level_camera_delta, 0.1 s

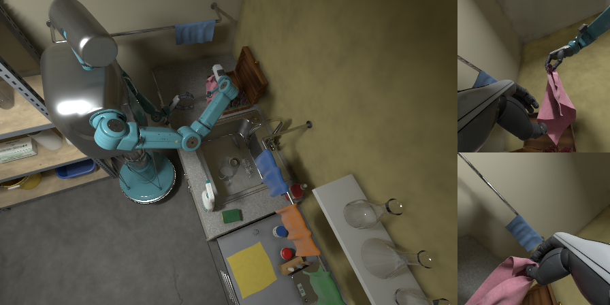R 67 911 828, -6 87 49, -24 -49 84, 0, tips 15 43 122, 21 55 124, 4 54 123. L -51 1120 801, 98 14 14, -4 83 -55, 33, tips 15 -23 124, 21 -71 125, 4 -71 125. Base. Camera 1278, 14 91 40, 99 -15 0

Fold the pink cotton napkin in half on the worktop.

R500500499t502512495i499491497m500498499 L507498497483498497499t500500500i500501500m500501500 B500500500
